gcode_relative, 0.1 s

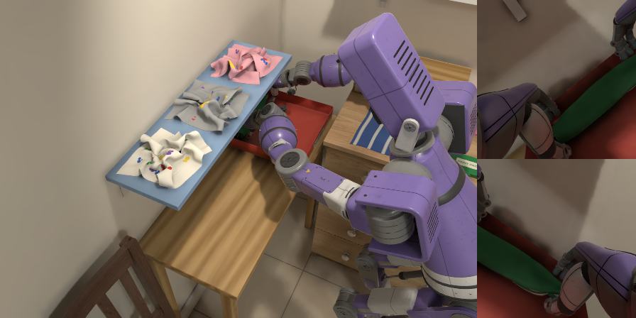R 715 -354 37, 28 3 -96, 96 8 28, 43, tips 15 18 124, 21 76 125, 4 76 125, -13 77 122. L 699 -149 35, 27 -1 -96, -96 6 -27, 53, tips 15 -10 124, 21 -77 125, 4 -78 125, -13 -78 122. Base. Camera 36 838 1168, 38 -56 -73, -85 -53 -4

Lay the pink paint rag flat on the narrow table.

T1 G91 G1 X-1.3 Y0.3 Z8.1 A0.0 B0.0 C0.0 S51.6
T1 M100 (thumb) 0.0 -2.3 0.0
T1 M100 (index) 0.0 2.2 0.0
T1 M100 (middle) 0.0 2.6 0.0
T1 M100 (ring) 0.0 2.3 0.0
T2 G91 G1 X-1.4 Y0.7 Z8.1 A0.0 B0.0 C0.0 S53.8
T2 M100 (thumb) 0.0 -2.1 0.5
T2 M100 (index) 0.0 -1.2 0.0
T2 M100 (middle) 0.0 -1.3 0.0
T2 M100 (ring) 0.0 -1.2 0.0
